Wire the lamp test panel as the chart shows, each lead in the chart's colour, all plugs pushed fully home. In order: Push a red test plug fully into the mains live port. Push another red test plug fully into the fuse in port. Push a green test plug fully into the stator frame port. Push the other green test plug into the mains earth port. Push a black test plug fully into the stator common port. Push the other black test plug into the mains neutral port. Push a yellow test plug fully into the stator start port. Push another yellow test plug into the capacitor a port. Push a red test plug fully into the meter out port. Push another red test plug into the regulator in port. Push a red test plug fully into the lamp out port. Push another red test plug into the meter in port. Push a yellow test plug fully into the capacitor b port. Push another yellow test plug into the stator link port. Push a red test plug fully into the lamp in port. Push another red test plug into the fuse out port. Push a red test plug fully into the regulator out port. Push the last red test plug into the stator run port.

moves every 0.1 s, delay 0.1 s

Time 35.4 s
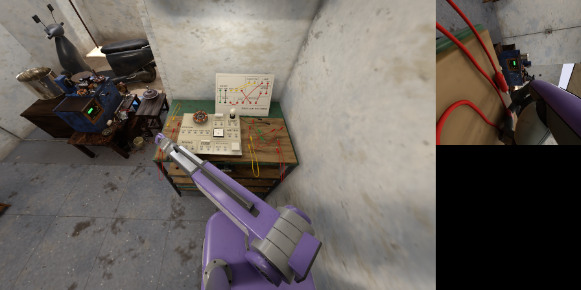C555 R413701402513573567403494524000t517538603i519559603m506534581r491530573l483531565e452656347 E502555

Rm501499496r500499496l501499496
Rt503516490m500499496r500499496l500499496
R502499500t503515491i504484490m500499496r500499496
R502495500t502514492i503485491m500499496r500499496l500501498
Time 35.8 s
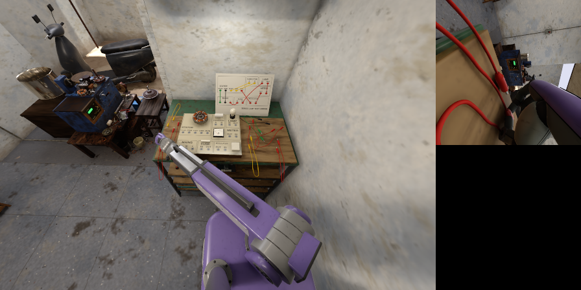C555 R413701402513573567403494524000t517538603i519559604m507532576r492529569l483530559e452656347 E502555

R502485500500501502500t502513492m500500496r500500496
R504471499499503504500t501509495i502490494m500500497r500500496l501501498
R511460498495506508500t501505497i501494496m500500497
R521455496488510511500m500500497r500500497
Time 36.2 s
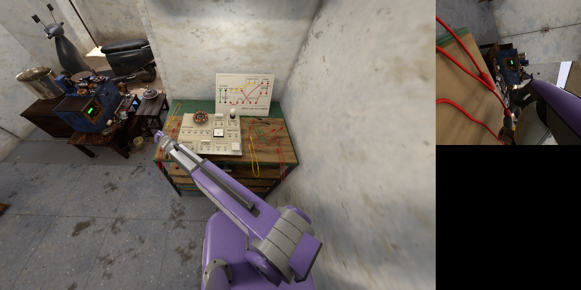C555 R414694401512574566404491527000t518538604i519559604m507532572r492528565l483531557e453652347 E502555

R531460493482513513500t500505497i501494497
R538472491478514514500t500506496i501493496r500501498l500500501
R541483491476514513500t501508496i502492495
R541488492475513513500t501509495i502490494
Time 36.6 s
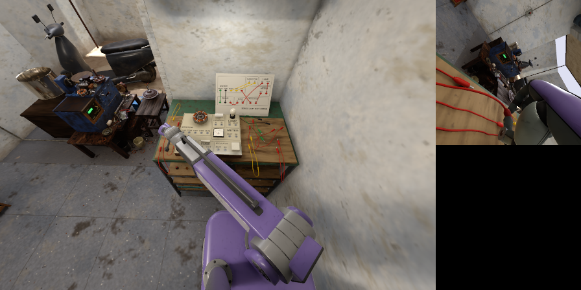C555 R424681398507588547411484544000t518537603i519559604m507532569r492528564l483531556e464636347 E502555

R539491491474511513500t501510494i502489493
R538492491474510513500t501511494i502488493
R538493492473509513500t501512493
R538494492473508513500i502488492
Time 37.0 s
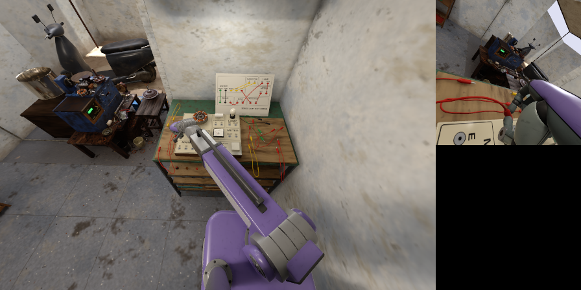C555 R441677393493599509424489564000t518537603i520558604m507532569r492529564l483531556e480629352 E502555

R538494492473506514500
R539494491473505514500t502512493
R540494491473503514500
R541493491473501515500
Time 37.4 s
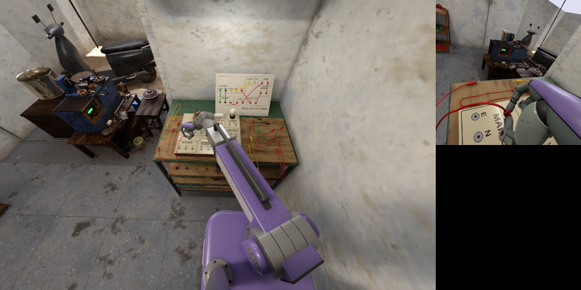C555 R455675388473593475431500572000t517538603i522558604m507532569r492529564l483531556e498627359 E502555

R538497492474499514500
R531505493476497512500
R520513495481496508500
R510516498487497504500
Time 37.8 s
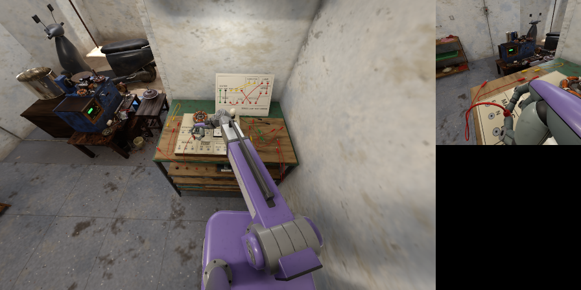C555 R468674384458573446429511570000t517538603i522558604m507532569r492529564l483531556e515632368 E502555

R503514499493498501500
Rt503508496i498492495
Rt503505498i498495497
hold
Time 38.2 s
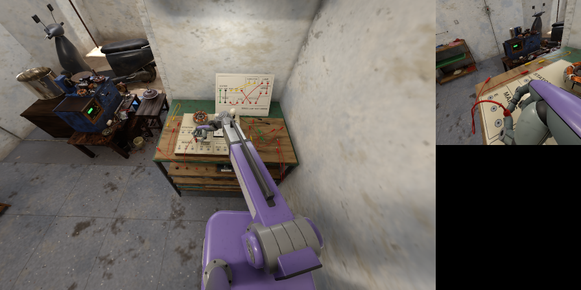C555 R469679383458567439427516567000t518538604i520558604m507532569r492529564l483531556e518639373 E502555

Ri501495497
hold
hold
R496501495
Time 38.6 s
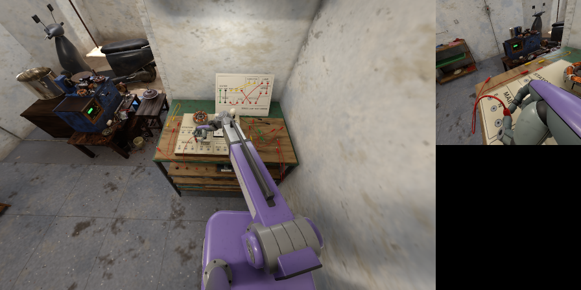C555 R469679383459567439427516567000t519537604i519558604m507532569r492529564l483531556e518639373 E502555

R490503490501500501500
R486505486502500502500
R487506486502500502500
R490507489502500501500
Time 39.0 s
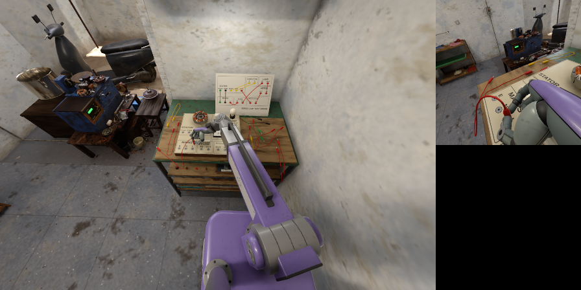C555 R465681380458568440427513567000t519537604i519558604m507532569r492529564l483531556e515640370 E502555

R493508492
R497507496
R500505498
R501503500
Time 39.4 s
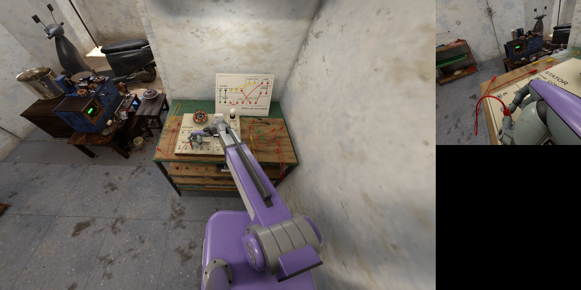C555 R462684377457568441427512567000t519537604i519558604m507532569r492529564l483531556e513643366 E502555

R501502499
R501502499
hold
R501501500t499505497
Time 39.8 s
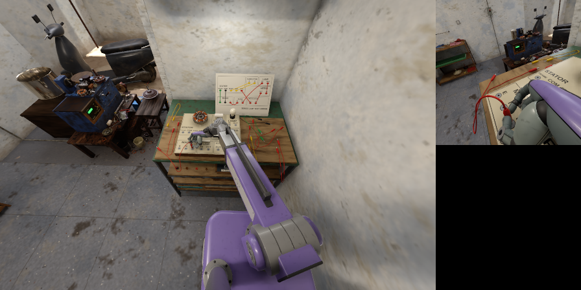C555 R462685377457568441427512567000t519537604i519558604m507532569r492529564l483531556e513644366 E502555

hold
hold
hold
hold
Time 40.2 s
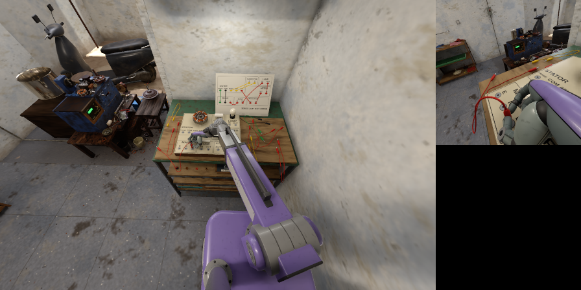C555 R462686377457568441427512567000t518537604i519558604m507532569r492529564l483531556e513645367 E502555

R501500499t500506497i501494496m500501501
R501501499
R501501499t501508496i502493496
hold
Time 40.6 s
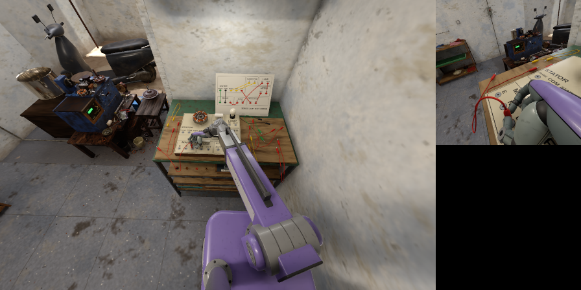C555 R462686377457568441427512567000t518537604i519558604m507533570r492529564l483531556e513645366 E502555

R501501500i501493496
hold
Ri501492495
R501500499t500510495i502491495
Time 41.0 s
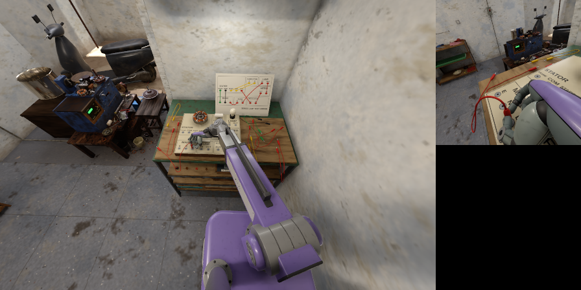C555 R462686378457568441427512567000t519537603i519558604m507533570r492529564l483531556e513646367 E502555

R501501499t500512494i502489494
Rt501513493i502488493
Rt501515491i502487491
R501501499t501516490i503486490
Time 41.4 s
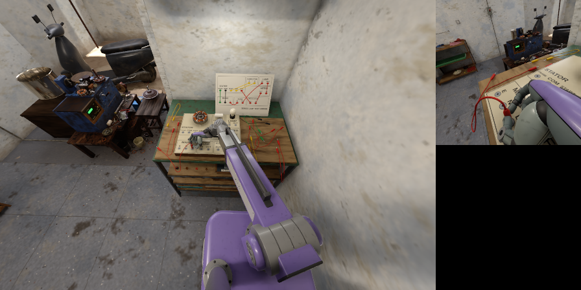C555 R462687378457568441427512567000t518537604i520558604m507533570r492529564l483531556e513646367 E502555

hold
hold
R500501499
R501502499
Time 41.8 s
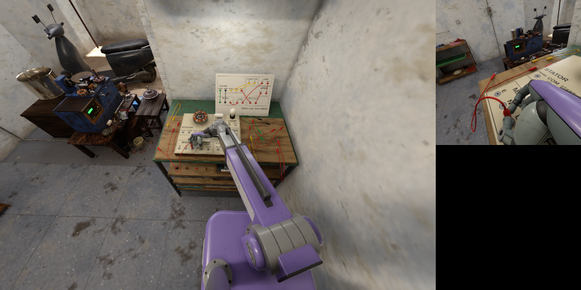C555 R462687377457568441427512567000t518537604i519557603m507533570r492529564l483531556e513646367 E502555

hold
hold
R501500499
R501501499
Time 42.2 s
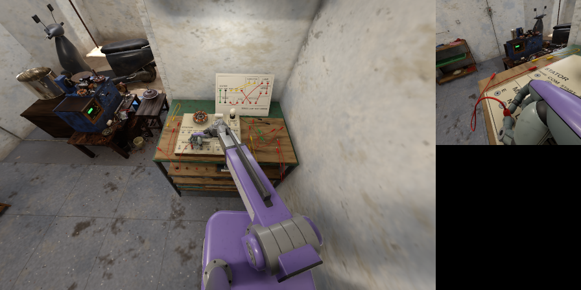C555 R462687377457568441427512567000t518537604i519557603m507533570r492529564l483531556e513646367 E502555

hold
hold
R501501499
hold
hold
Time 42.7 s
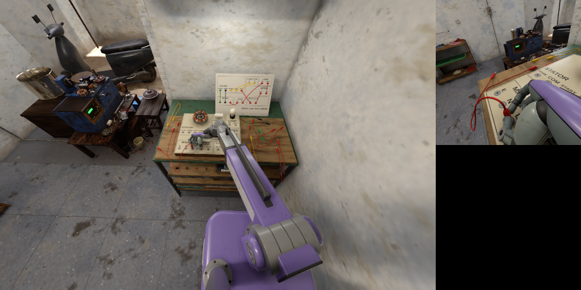C555 R462688377457568441427512567000t518537604i519557603m507533570r492529564l483531556e513647367 E502555

hold
R501502499
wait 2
R501501499
Rt501517489i503487492
hold
R501500499
Rt500509495i501493496r500500499
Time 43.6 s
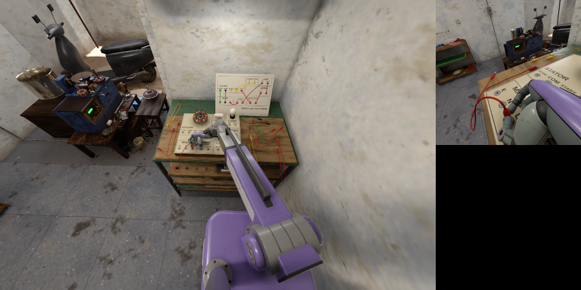C555 R462688378457568441427512567000t518537604i519557603m507533570r492529564l483531556e513647367 E502555

Rt500499500i500500499r500500501l500500501
Ri500501500r499500500l499500500
Rt500499500r500500499l500500499
Rt500499500i500501500r500500499l501500500
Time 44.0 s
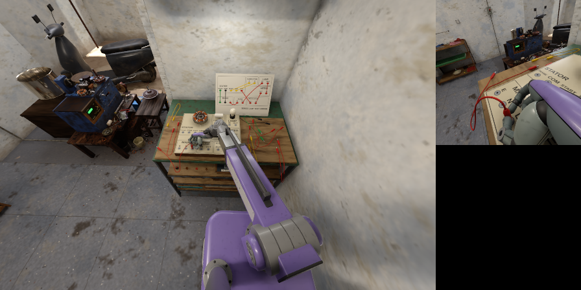C555 R462688377457568441427512567000t519536604i519559603m507533570r492529565l483531556e513647367 E502555

Rt500498500l501500500
Rt499494500i499505501m500500501r500500501l500500501
Ri499506501m500502505r500501507l500500506
Rt499497500m500501510r500501506l500500510
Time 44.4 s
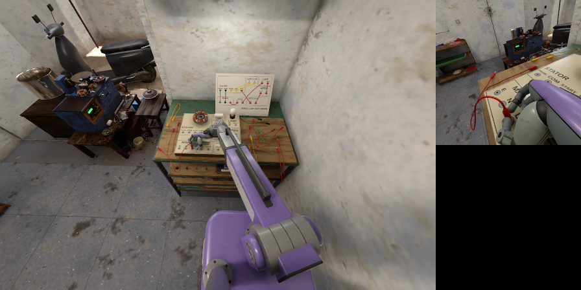C555 R462688377457568441427512567000t518534604i519561604m507533570r492529564l483531556e513647367 E502555

Ri500501501m500500509l500500506
Rt500501500m499502509r499501503l500501508
Rm499502507r499501503l500501506
Rm499502504r499501503l500501506
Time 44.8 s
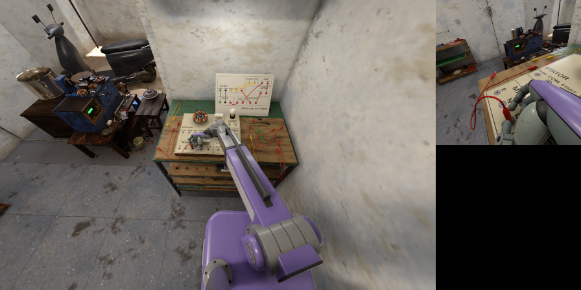C555 R462688377457568441427512567004t517531604i518565605m507534581r492530571l482531564e513647366 E502555

Rm500501503r500501503l500501502
Rr500500502l500501503
R501498500500500501500r500500502
R500496499502500504500l501501503
R500493499504500506500
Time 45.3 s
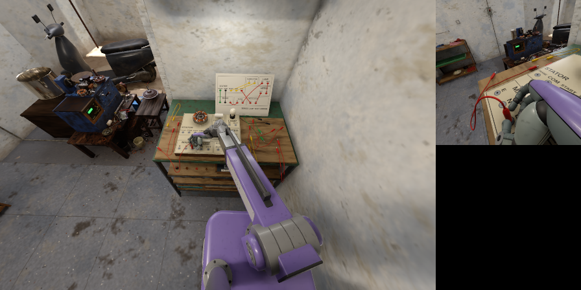C555 R462688377457568441427512567004t518531604i518565605m506536586r492531578l482532570e513647367 E502555

R500491499504500507500l500501501
R500491499504500507500
hold
R500498499501500502500l501500500
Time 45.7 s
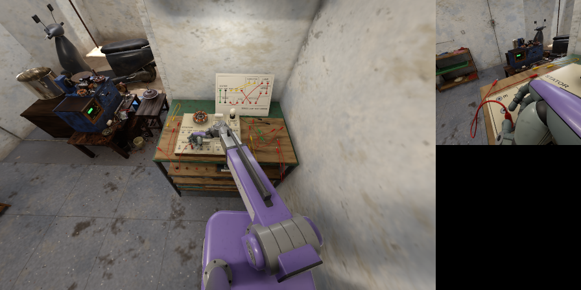C555 R461685377451567445426501567004t518531604i518565605m506536586r491531578l481532571e515647365 E502555

hold
R501499499t500502500i500498499
Rt500505500i500495499
hold
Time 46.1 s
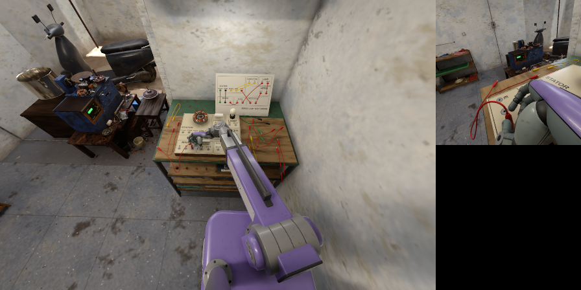C555 R461685377450567445426500567002t518532604i518564605m506536586r492531578l482532571e515647365 E502555

Ri501495499
Ri501495499
Rt500497500i500499500
Rt501504497i501494497m500500499r500499498l501500499
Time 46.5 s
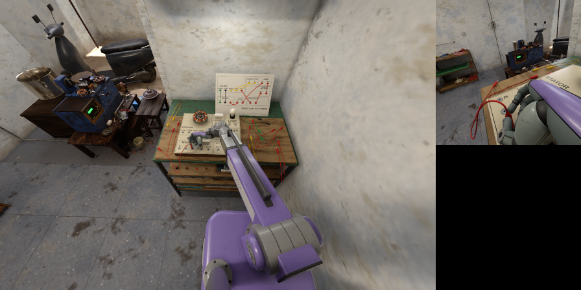C555 R461685377450567445426500567000t518535604i519558604m506536586r492531578l482532571e515647364 E502555

Rt501512492i502489492m500498496r500499496l501499496
Rt502517490i504485489l502499496
Rm500498496r500499496l502499496
Rt502519489i502484489m500498496r500499496l502500496
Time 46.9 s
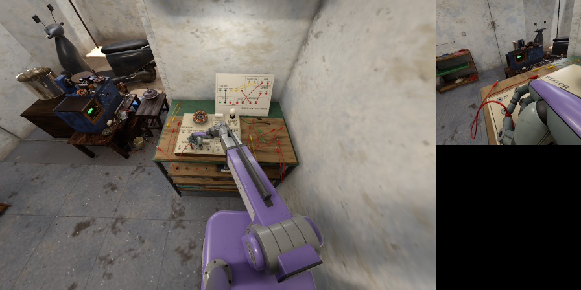C555 R461685377450567445426501567000t518536604i520556603m506534583r492530575l483531567e515647364 E502555

Rm500499496r500499496l501499496
Rt501519487m500499496r500499496l501499496
Rt501519486m500499496r500499496l501499496
R501501499m500499496r500499496
R500504499m500499496r500499496l500500498
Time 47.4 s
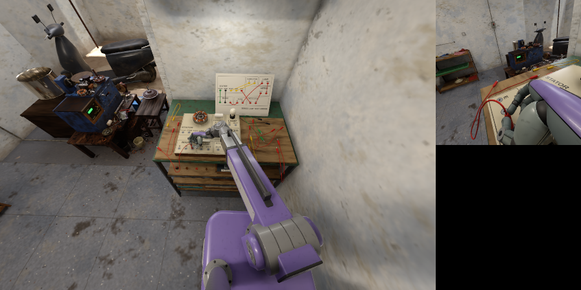C555 R461684377450567445426501567000t519536606i519555603m507533578r492529571l484530562e515647365 E502555

R501507499m500499496r500499496
R501509500
R501509500i503486490m500500497r500500497l500501499
R500510499500500500500
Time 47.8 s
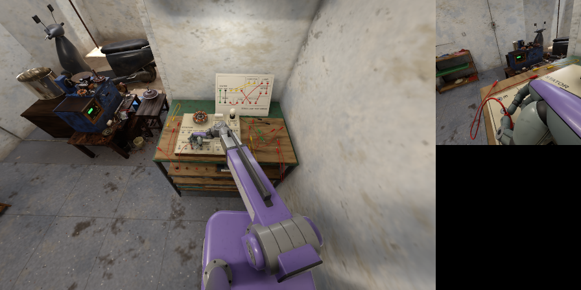C555 R461685378450567445426500567000t521536605i520555602m507532573r492528567l483530559e515648365 E502555

hold
Rm500501499r500501498l501501500
hold
hold
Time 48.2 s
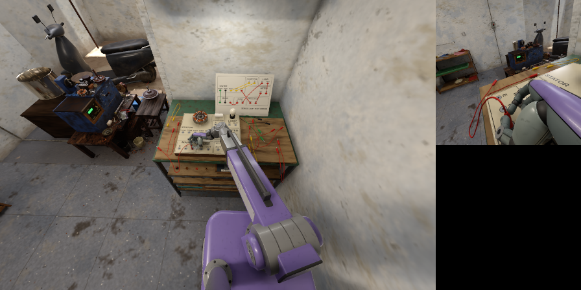C555 R461687378450567445426500567000t522536605i520555602m507532571r492528565l483531557e515650365 E502555

R501502499
R501499499
R501497499
R501496499t499515491i502489492
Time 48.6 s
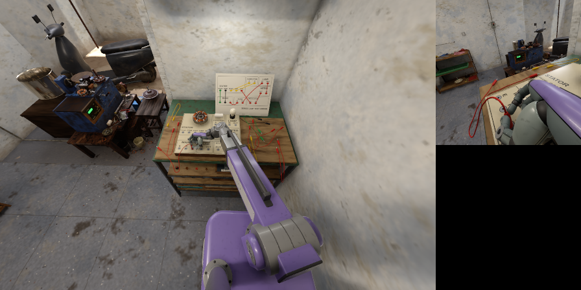C555 R461687378450567445426500567000t522536605i520555602m507533570r492529565l483531557e515649365 E502555

R501496499t500505497i501496498
Rt501500500i500500499r500499500
Rt501499500i500501500r500499500
Rt501498500r500500499
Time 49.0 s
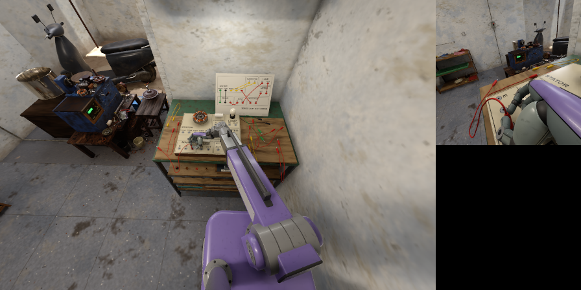C555 R461686377450567445426500567000t521536606i520555603m507533570r492529565l483531557e515648365 E502555

Rt501498500i500501500r500501500
Rt501496500i500503500
Rt499494501i498508502m500500505r500500503l500499503
Rt497497500m500502509r499501505l499500504
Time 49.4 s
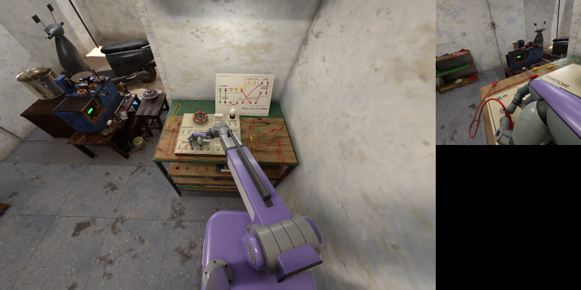C555 R461686378450567445426500567000t522533606i520557602m507533570r493529565l484531557e515648365 E502555

R501499499t497499499m500502509r499501506l499501509
Rt497501498m500501504l500501508
R502498501t499499498i500502500m500501503r500501503l500500504
R504496503t499499499m500501503r500501503l500501502
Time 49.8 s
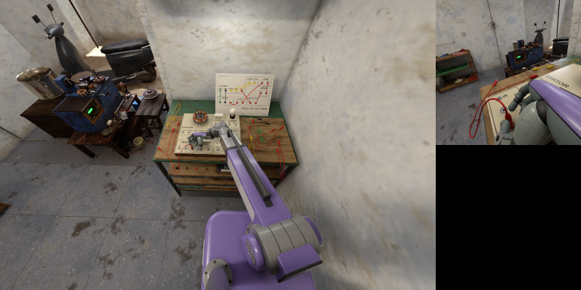C555 R461686377450567445426500567004t519530605i518564605m507534579r492530572l482532565e515648365 E502555

R508491507r500501503l500501502
R513487512m500501503r499501503l500501502
R520485517m499501503r499501503l500501502
R524486518m499501503l500500504
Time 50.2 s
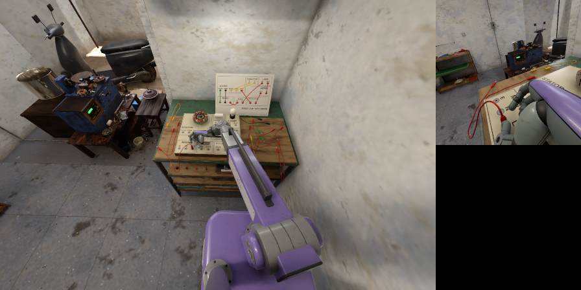C555 R464683380450567445426500567006t518529604i518566605m507535582r492531576l482532567e517646367 E502555

R518491512m500501503r500500501
hold
R501498500
Rm500500501
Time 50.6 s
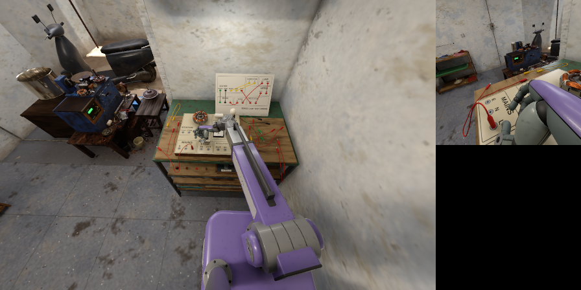C555 R470679385450567445426500567007t518529604i518566605m507536586r491532579l482532570e522643372 E502555

hold
R501494499
R501485499501500500500
R496472499505498500500
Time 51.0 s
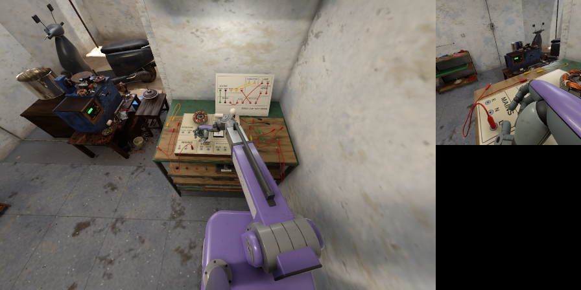C555 R470679385450567445426500567007t518529604i518566605m507536587r491532579l482532570e522643372 E502555

R488460499512495501500
R475458498520492501500
R461467497525491500500
R452479497528490500500
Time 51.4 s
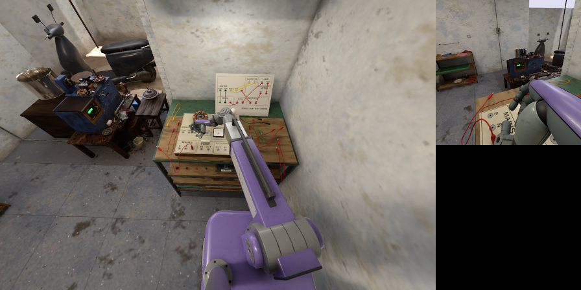C555 R465666386453575453422490562007t518529604i518566605m507536587r491532579l482532570e518631370 E502555

R451488497529490500500
R453494496530489499500
R455496496530490498500
R456498496529490497500
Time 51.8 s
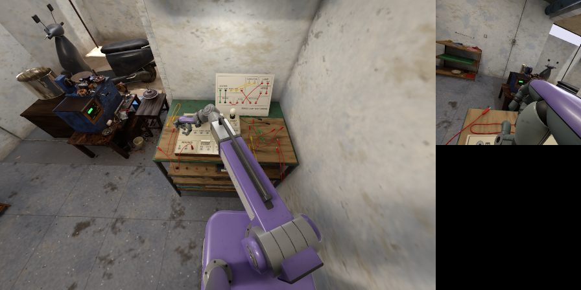C555 R446660386460589479414471542007t518529604i518566605m507536587r491532579l482532570e501624364 E502555

R457500497529490496500
R457502497529490495500
R458505496529490495500
R458511496529489494500
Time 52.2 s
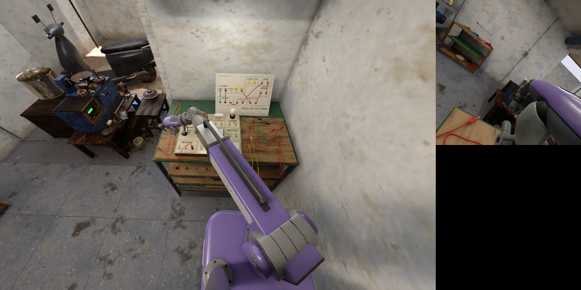C555 R429660386466593510408465516007t518529604i518566605m507536587r491532579l482532570e485622358 E502555

R460517496528489493500
R465526497528490492500
R472538497528490491500
R481547497527490491500
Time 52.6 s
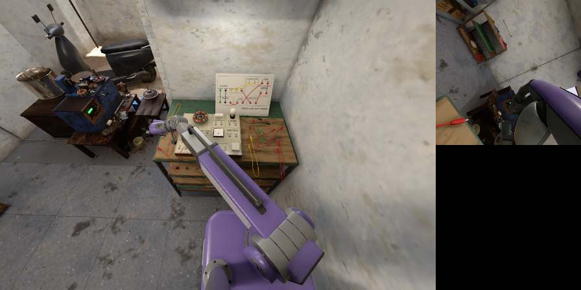C555 R413667386471586541404473489007t518529604i518566605m507536587r491532579l482532570e469627352 E502555

R487552497524491491500
R493546498518493493500
R497536498511496496500
R500522499506498498500
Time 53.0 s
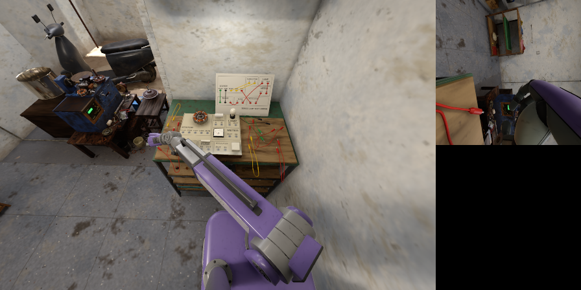C555 R406685386474572564405491471007t518529604i518566605m507536587r491532579l482532570e462644347 E502555

R501510499
hold
hold
R501505499
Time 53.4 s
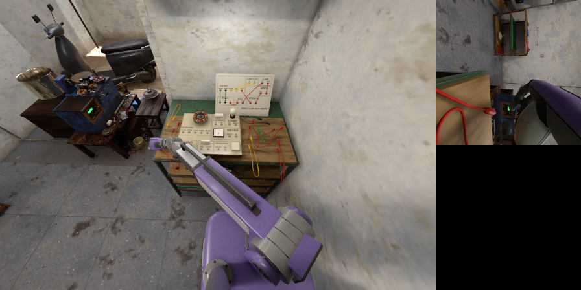C555 R406691386474569567405495469007t518529604i518566605m507536587r491532579l482532570e462649346 E502555

R500512499
R500517500500499500500
R501517500
R501513500
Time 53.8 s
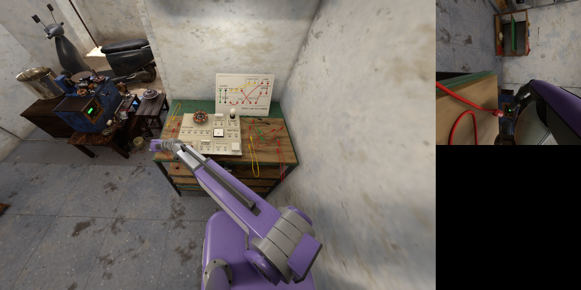C555 R406696386474569567405495469007t518529604i518566605m507536587r491532579l482532570e461653346 E502555

R501510499
R501508499
R501506499
hold
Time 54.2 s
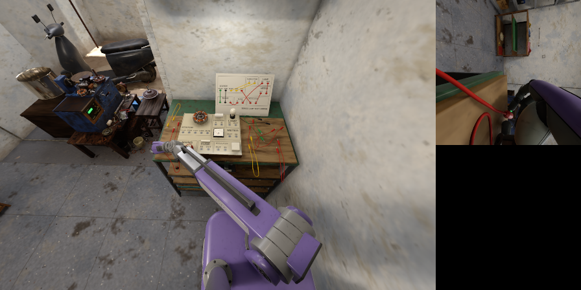C555 R406701386474569567405495468006t517530603i518566605m507536587r491532579l482532570e461657346 E502555

R500502500
Ri500500501
Rt502501501i500499501
Rt501504501i500496500
Ri500496500
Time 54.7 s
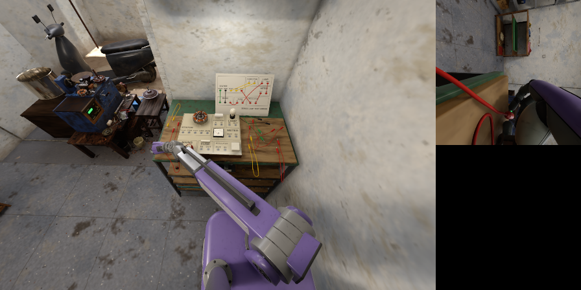C555 R406701386474569567405495468006t516530603i518566605m507536587r491532579l482532570e461657346 E502555

Ri501495499
Rt502503500
Ri501495499
hold
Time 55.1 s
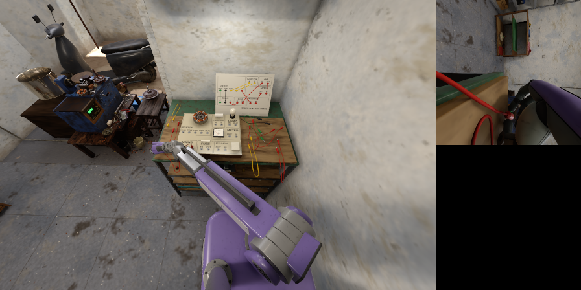C555 R406701386474569567405495468002t516533604i518564605m507536587r491532579l482532570e461657346 E502555

Rt502503500
Ri501495499
hold
Rt502503500
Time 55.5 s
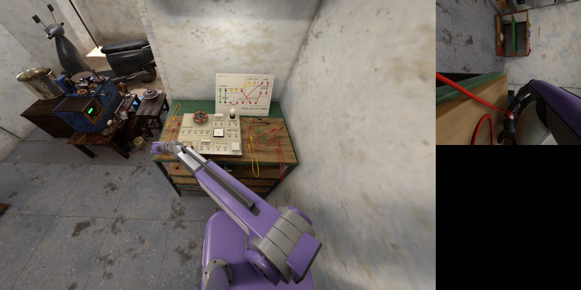C555 R406701386474569567405495468000t516535604i518563605m507536587r491532579l482532570e461657346 E502555

Rt501503500i501495499
Rt502501499i501496498
Rt502508495i502490494m500499497r500499496l501500498
Rt503514491i504484489m500498496l501499496
